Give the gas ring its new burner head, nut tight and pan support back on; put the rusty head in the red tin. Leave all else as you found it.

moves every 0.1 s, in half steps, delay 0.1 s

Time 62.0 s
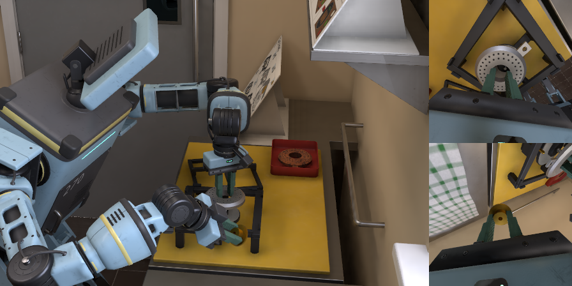C527 R515722569564564543477463590027e413712518 L508733629500600500408500460022e508693705

hold
hold
hold
hold
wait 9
L498508500
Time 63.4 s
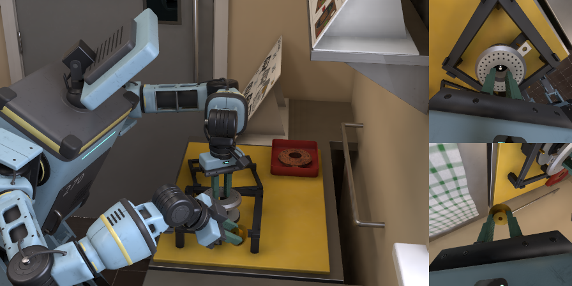C527 R515722569564564543477463590027e413712518 L507733629500600500408500460022e508693704

L498520500
L500524500
L500518500
L498518500
L498516500
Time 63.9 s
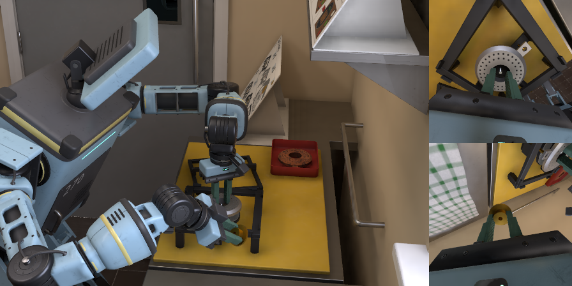C527 R515723569564564543477463590027e413712518 L507739629500600500408500460022e509697705

L500516500
L500514500
L498508500
L498504500500498500500
hold
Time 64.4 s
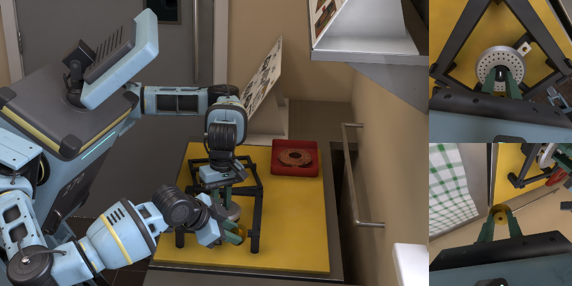C527 R515722569564564543477464590027e413712518 L507742629500600500409500460022e509698705

L498504500500500500500
hold
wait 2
L498504500500500500490
hold
hold
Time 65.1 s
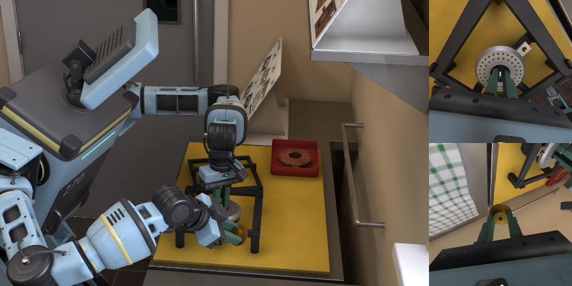C527 R515722569564564543477463590027e413712518 L507742629500600500409500459012e509698705

hold
L500494502
L500474502
L501450508498502500500
L500432522492502497500
R499500508498500502500 L502440546484504497522
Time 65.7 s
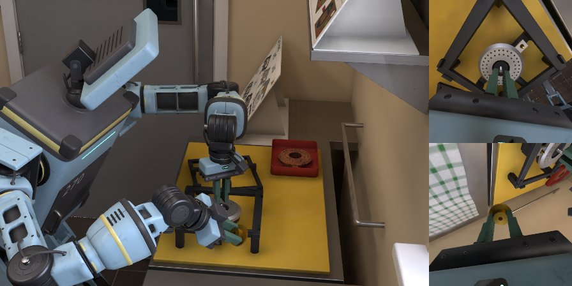C527 R515722568564564543477463590027e413712518 L507733631501600497408500460012e509694708

R498502522495500508500 L504470577474508494500
R496504542491500513500 L506498599467510491500
R495506562486500519500 L505508605465510491500e459528671
R492508574484500525500 L505510605465510491500
R489508579482500529500 L503508603465510491500
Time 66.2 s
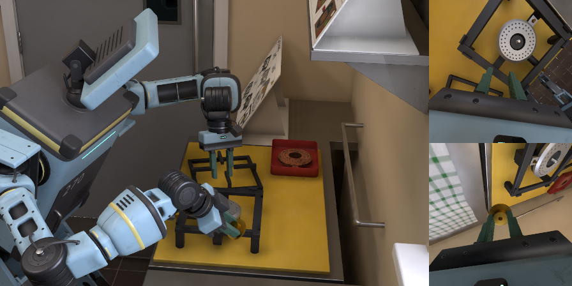C527 R514724581554576536481469593027e423708522 L508730656508594468405497468034e500699747

R489508583481500531500 L503508605465510491500
R489508585481500531500 L505506605465508491500
R489508585481500531500 L505506607465508491500
R489508585482500529500 L503506607467510491500
R487508585482500529500 L503506603467510491500
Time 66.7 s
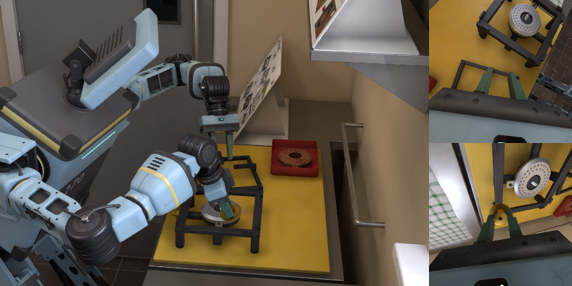C527 R511726603530593520488483598027e443698540 L508732684511578439402497478034e464699784

R487508583479500530500 L504504597469508491500e373472551
R489506581482500529500 L503502583473506490500
R489506577482500527500 L503502560479506492500
R490512565484498523500 L501502538488504497500
R494522548490498517500 L501502516
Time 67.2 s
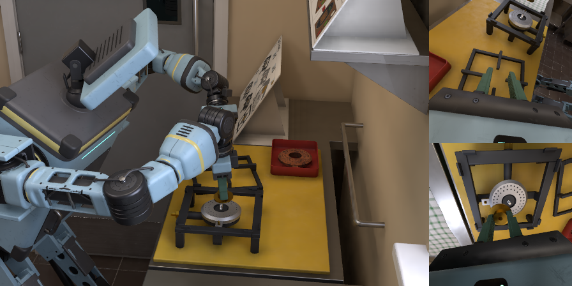C527 R508729624505600502491498600027e457692565 L509733703512562422401500484034e441695792

R496530528495500510500
R497534512
R500528504
R500514498500500500500
hold
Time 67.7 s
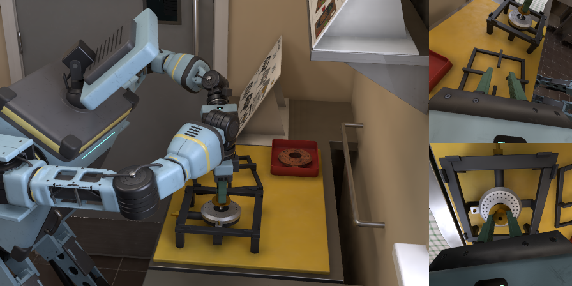C527 R507736628500600500491500600027e459695569 L509733703512562422401500484034e441695792

hold
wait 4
R500504502
R502510502
R500512502
R500512500
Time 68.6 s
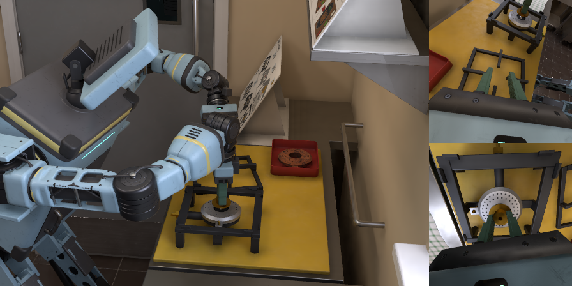C527 R507738628500600500491500600027e459696570 L509733703512562422401500484034e441695792

R500512500
R500510500
hold
R500502500
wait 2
R500502500500548500500
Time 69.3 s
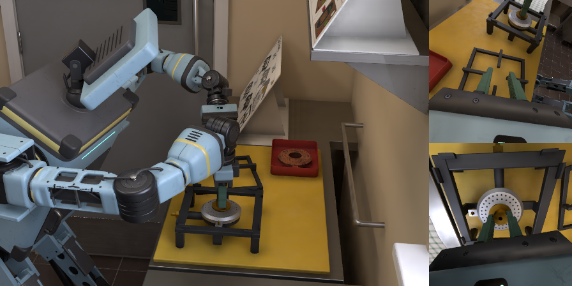C527 R507739628500600500491500600027e459697569 L509733703512562422401500484034e441695792

R500502500500596502500
R500502500500614502500
R500502500500614502500
R500502500502614502500
R500502500502614502500e500494500
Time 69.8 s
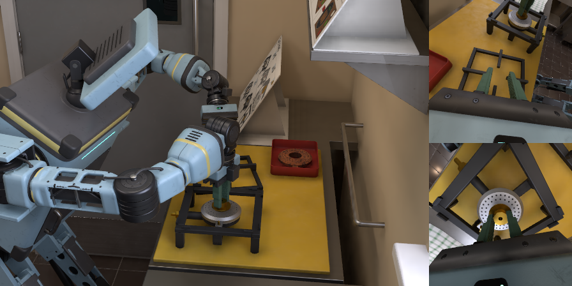C527 R507740628500600499571500571027e459697570 L509733703512562422401500484034e441695792

R500502500502614502500
R500502500500614500500
R500502500500614500500 L500500500498500500500
R500502500502614502500
R500502500502616502500
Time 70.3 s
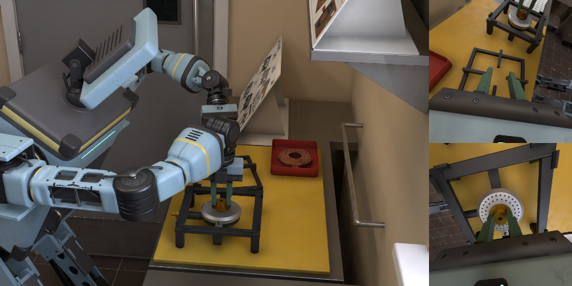C527 R507740628500600500596500472027e459696569 L509733703512561422401500484034e440694792

R500502500502616502500
R500502500502614502500
R500502500502614502500
R500502500502614502500
R500502500502614502500
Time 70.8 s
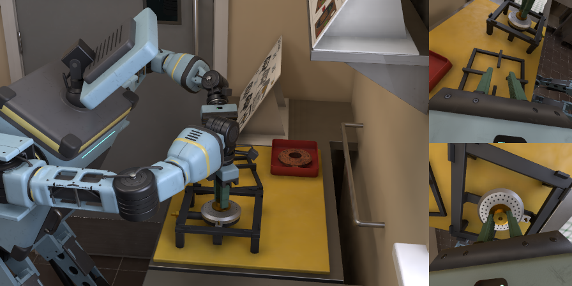C527 R507740628500600500522499402027e459695569 L509733703512561422401500484034e440694792

R500502500502614502500
R500502500502616502500
R500502500502616502500
R500502500502614500500
R500502500502614500500
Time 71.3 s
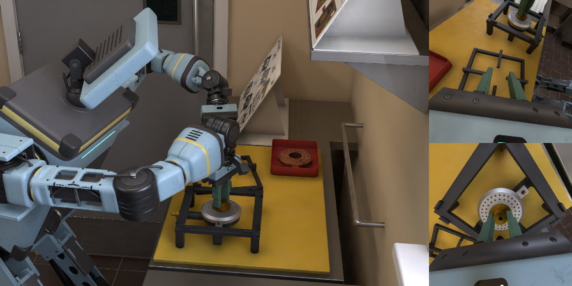C527 R507740628500600499425500434027e459695570 L509733703512561422401500484034e440694792

R500502500502614500500
R500502500502610500500
R500502500502572500500
R498502500502528500500
hold
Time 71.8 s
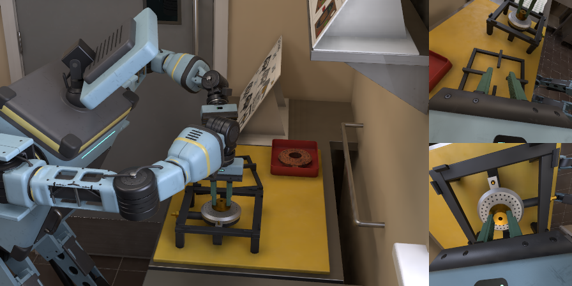C527 R507740628500600499401500513027e459695570 L509733703512561422401500484034e440694792

hold
R498500500502498500522
R498500500502490500500
R500500500502452500500
R502500500500410500500
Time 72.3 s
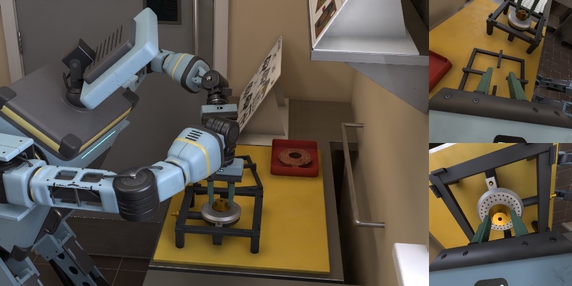C527 R507740628500600500400500507049e458696569 L509733703512561422401500484034e440694792

R502500502500390498500
R500500502500386498500
R500500500500386498500
R500500498500384498500
R500498500500384498500
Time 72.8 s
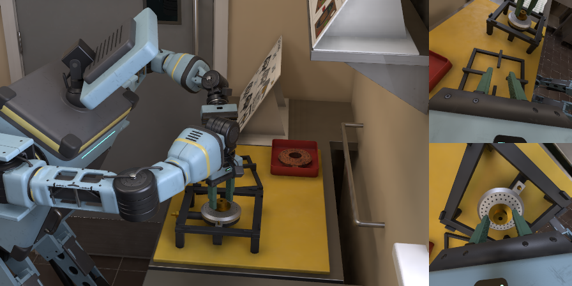C527 R507740628500600500442500419049e458696569 L509733703512561422401500484034e440694792

R500498500498386500500
R500500500498386500500
R500500500500386498500
R500500500500386498500
R500500500500386500500
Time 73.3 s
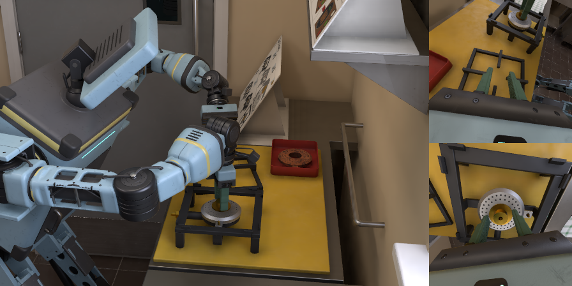C527 R507740628500600500544500410049e459696569 L509733703512561422401500484034e440694792

R500500500500386500500
R500500500500386498500
R500500498500386498500
R500500500500386500500
R502500500500386500500
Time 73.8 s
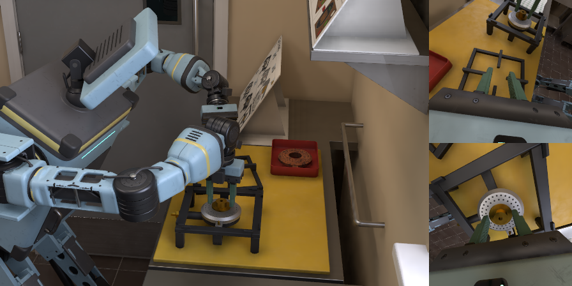C527 R507740628500600500600500495049e459696569 L509733703512561422401500484034e440694792

R500500500500386498500
R500500500500386498500
R500500500498386498500
R500500500498386498500
R500500500500386500500
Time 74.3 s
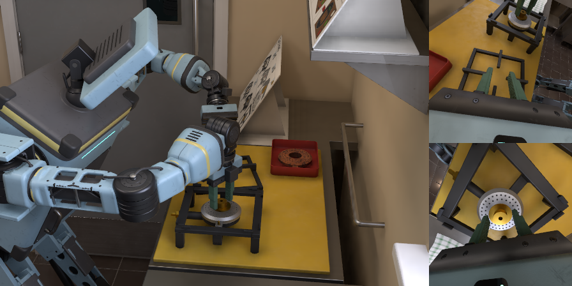C527 R507740628500600500552500585049e459696569 L509733703512561422401500484034e440694792

R500500500500386500500
R500500500500386500500
R500500500498388498460
R500500500500424498460
R500502500500472500460
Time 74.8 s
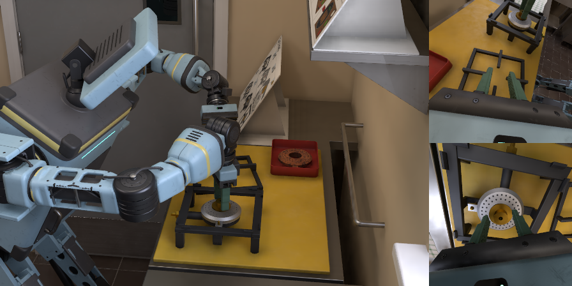C527 R507740628500600500454500589049e458696569 L509733703512561422401500484034e440694792

R500502500500532502500
R500502500500582502460
R500500500500608500471
R500500500500614500500
R500500500500616502500
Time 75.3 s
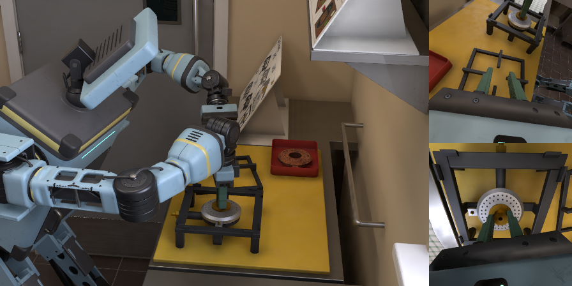C527 R507740628500600500508500600029e459696569 L509733703512561422401500484034e440694792

R500500500500614502500
R500500500500614500500
R500500500500614500500
R500502500500614502500
R500502500500614502500
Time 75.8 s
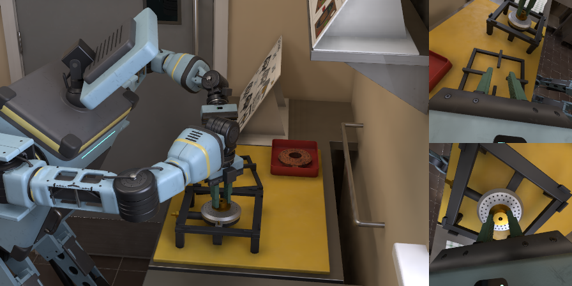C527 R507740628500600500591500541029e459696569 L509733703512561422401500484034e440694792

R500502500502614502500
R500502500502614502500
R500502500502616502500
R500502500500616502500
R500502500500614502500
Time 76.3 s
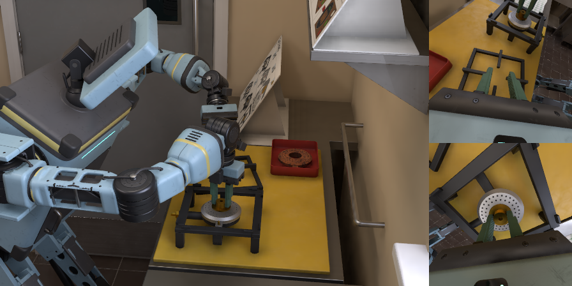C527 R507740628500600500580500440029e459696569 L509733703512561422401500484034e440694792

R500502500502614502500
R500502500502614502500
R500502500502614502500
R500502500502614500500
R500502500502614500500
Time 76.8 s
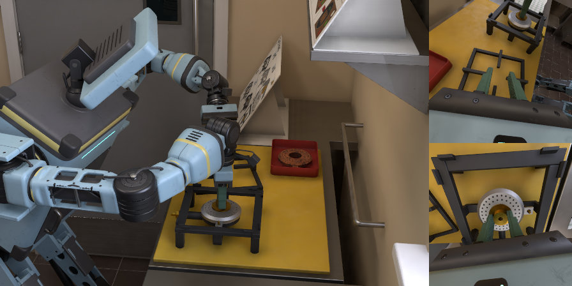C527 R507740628500600500486500401029e459696569 L509733703512561422401500484034e440694792

R500502500502614500500
R498502500502614500500
R498502500502614500500
R498502500502614502500
R500502500500614502500
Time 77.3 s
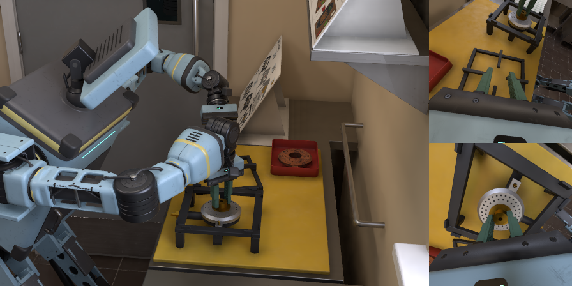C527 R507740628500600500407500464029e459696569 L509733703512561422401500484034e440694792

R500502500500584502500e500494500
R498502500500538500500
R498502500500510500500
hold
R500502500500500500521
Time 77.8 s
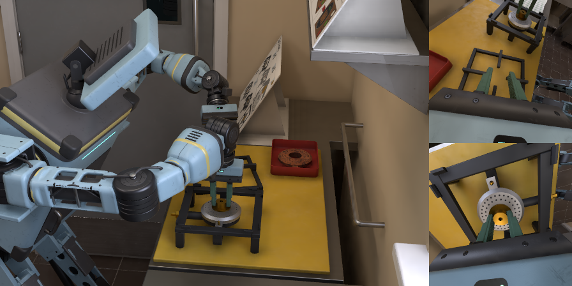C527 R507740628501600500401501513028e458695569 L509733703512561422401500484034e440695792

hold
R500500500500498500500
R500498500500470500500
R500498500500424500500
R500498500500394500500
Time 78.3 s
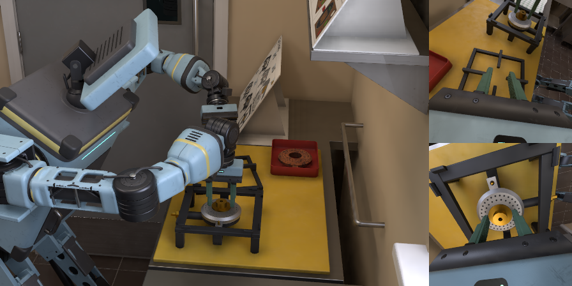C527 R507740628500600500400500497049e458696569 L509733703512561422401500484034e440695792

R500498502500386500500
R500500502500386498500
R500500500500386498500
R500500498500386498500
R500500500500386498500
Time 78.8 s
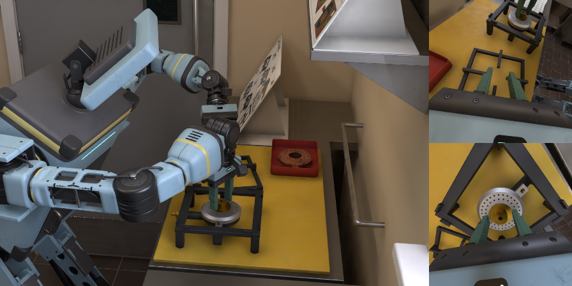C527 R507740628500600500454500411049e459696569 L509733703512561422401500484034e440695792

R500500500500386498500
R500500500498386498500
R500500500498386498500
R500500500500386500500
R502500500500386500500
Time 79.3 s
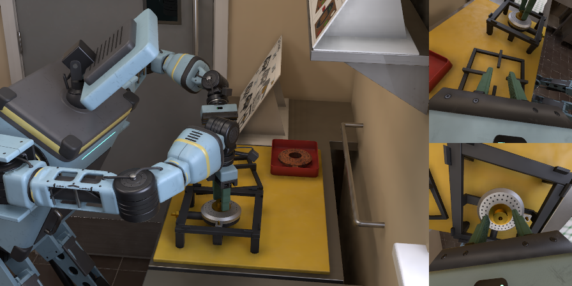C527 R507740628500600500555500417049e459696569 L509733703512561422401500484034e440695792

R502500500500386500500
R500500500500386498500
R500500500500386498500
R500500500500386498500
R500500500498386500500
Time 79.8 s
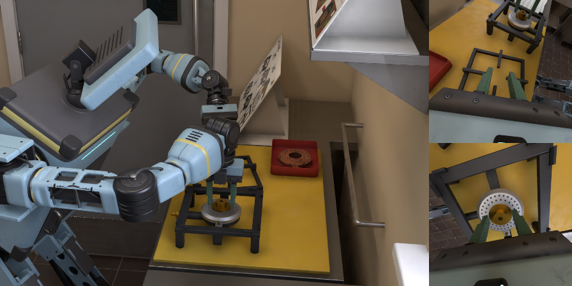C527 R507740628500600500600500508049e459696569 L509733703512561422401500484034e440695792

R500500500498386500500
R500500500500386500500
R500500500500386500500
R500500498500386498500
R500500500500386498500
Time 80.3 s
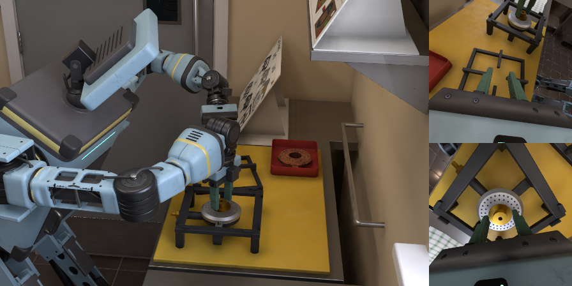C527 R507740628500600500541500591049e459696569 L509733703512561422401500484034e440695792

R500500500500386500500
R500500500500386500500
R500500500500408498460
R500502500500452498460
R500502500500508500460
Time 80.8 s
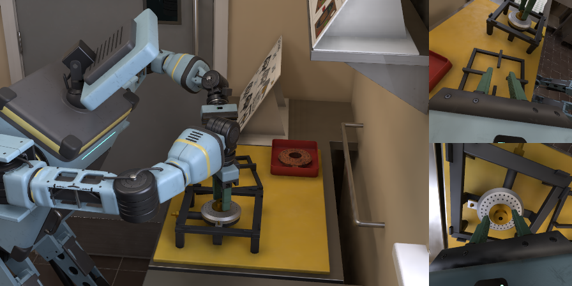C527 R507740628500600500450500587034e459696569 L509733703512561422401500484034e440695792

R500502500500566502500
R500502500500602502500
R500502500500612502500
R500502500500614502500
R500502500500614502500
